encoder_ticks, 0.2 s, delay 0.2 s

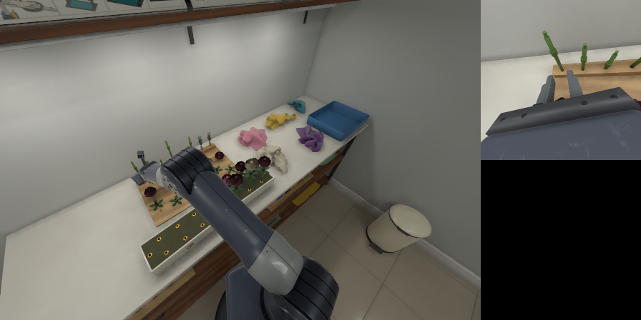R joints -45 69 52 0 9 0, 603 550 114, 54 54 -64, 71 -70 1, 26. Torso joints 548. Base. Camera 21 146 774, 69 -8 -72, -11 -99 0
1532,2835,2643,2045,2145,2047,26,548,0,0,2048

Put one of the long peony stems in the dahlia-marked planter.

1530,2895,2540,2040,2188,2053,26,548,0,0,2048
